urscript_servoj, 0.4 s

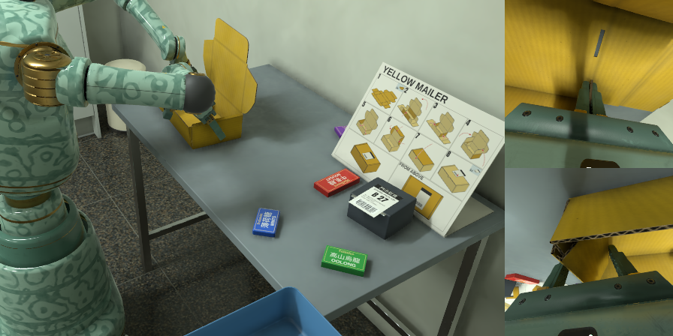R joints 95 26 -107 107 75 -93 117, 538 -103 42, 49 -9 -87, -1 99 -11, 70. L joints 108 25 -125 95 91 -61 95, 566 136 17, 29 0 -96, 0 100 0, 2. Torso joints 254. Base. Camera -31 -1387 864, 40 73 -56, 89 -46 3
servoj([1.6519, 0.4558, -1.8596, 1.8737, 1.3154, -1.6223, 2.0403]) # right
rq_move(92) # right
servoj([1.8806, 0.4305, -2.1788, 1.6533, 1.5811, -1.0706, 1.6595]) # left
rq_move(250) # left
set_torso([0.254])
set_base([0.000, 0.000, 0.0000])

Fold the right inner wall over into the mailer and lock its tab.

servoj([1.6515, 0.4439, -1.8707, 1.8570, 1.3142, -1.6442, 2.0547]) # right
rq_move(93) # right
servoj([1.8598, 0.4307, -2.1774, 1.6319, 1.5902, -1.0551, 1.6217]) # left
rq_move(255) # left
set_base([0.000, 0.000, 0.0004])
